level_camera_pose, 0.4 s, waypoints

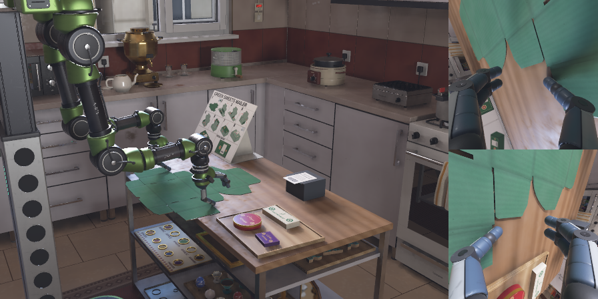R -24 788 1830, 48 76 43, 56 -64 52, 69, tips 0 -44 145, 12 43 147, -12 43 147. L -226 789 2185, 65 76 -2, -76 65 3, 68, tips 0 42 145, 12 -43 147, -12 -43 147. Base. Camera 1631, 0 32 95, 100 0 0
R494697708548576543556436552069t500500500i500500500m500500500 L444697796565576498424565503068t500500500i500500500m500500500 B500500500

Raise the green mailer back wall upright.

R496693709548577543557436552076t500495500i500501500m500501500 L444693797564577497423564503078t500507500i500499500m500499500
